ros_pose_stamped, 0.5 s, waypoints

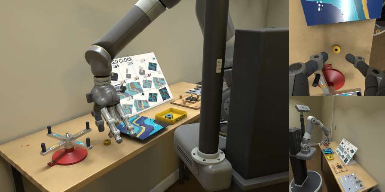R 265 399 924, 0 0 -100, -89 -45 0, 42, tips 0 -33 176, 30 125 157, 0 32 178, -30 124 157. Base. Camera -596 473 1315, 92 -24 -30, -26 -97 -2
pose: {position: {x: 0.2648, y: 0.3986, z: 0.9237}, orientation: {x: 0.852, y: -0.523, z: 0.000, w: 0.001}}
gripper: {position: 0.0422}
thumb: {thumb_x: 0.0000, thumb_y: -0.0335, thumb_z: 0.1758}
index: {index_x: 0.0303, index_y: 0.1249, index_z: 0.1569}
middle: {middle_x: 0.0000, middle_y: 0.0320, middle_z: 0.1781}
ring: {ring_x: -0.0303, ring_y: 0.1243, ring_z: 0.1570}
base: {forward: 0.0000, left: 0.0000, turn_left: 0.000}

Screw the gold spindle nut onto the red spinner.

pose: {position: {x: 0.2657, y: 0.3970, z: 0.8821}, orientation: {x: 0.850, y: -0.527, z: 0.000, w: 0.000}}
gripper: {position: 0.0424}
thumb: {thumb_x: 0.0000, thumb_y: -0.0329, thumb_z: 0.1757}
index: {index_x: 0.0303, index_y: 0.1248, index_z: 0.1569}
middle: {middle_x: 0.0000, middle_y: 0.0322, middle_z: 0.1780}
ring: {ring_x: -0.0303, ring_y: 0.1244, ring_z: 0.1569}
